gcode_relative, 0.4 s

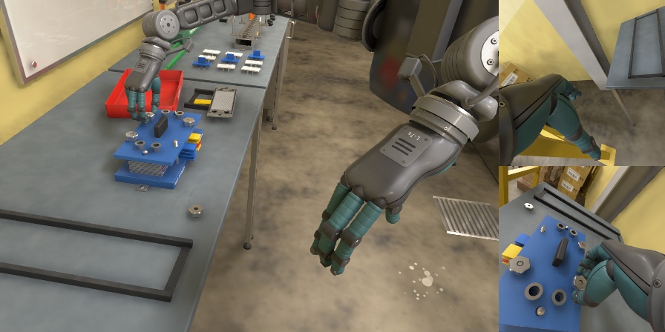R 527 -435 88, 0 1 -100, 82 57 0, 33, tips 14 22 123, 24 71 125, 6 70 125, -10 41 60. L 496 235 229, 0 0 -100, -100 0 0, 96, tips 15 12 123, 21 -106 124, 4 -106 125, -12 -107 122. Base. Camera 792 433 533, -46 -69 -56, -85 53 5

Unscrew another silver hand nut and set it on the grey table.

T1 G91 G1 X-0.9 Y0.7 Z0.0 A-0.5 B0.5 C-31.1 S33.4
T1 M100 (thumb) 0.8 -0.3 1.1
T1 M100 (ring) 0.0 -0.9 3.7
